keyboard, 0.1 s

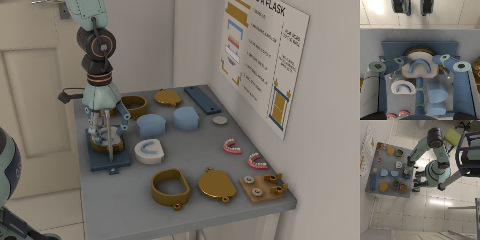R -184 552 821, 0 100 0, 23 0 97, 58, tips 0 -36 146, 33 19 146, -33 18 146. Base. Camera 605, 1 53 85, 100 -3 0

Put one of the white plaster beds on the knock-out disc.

> f1 x15 thumb 0 -2 1 index 2 1 1 middle -2 1 1
